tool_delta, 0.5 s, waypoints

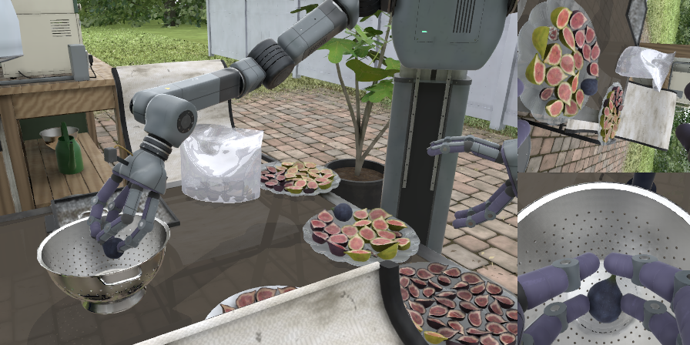R -290 420 735, -44 77 -47, -73 0 69, 3, tips 22 -12 173, 22 10 172, -22 24 176, -22 -23 176. L 399 359 844, -80 43 42, -37 -90 21, 144, tips 22 82 176, 22 -82 176, -22 -82 176, -22 82 176. Camera 547, 0 37 93, 100 0 0

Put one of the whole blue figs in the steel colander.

R478501545500500500499t500500500i500499500m500488497r500513496 L500500500500500500499t500500500i500500500m500501500r500500501
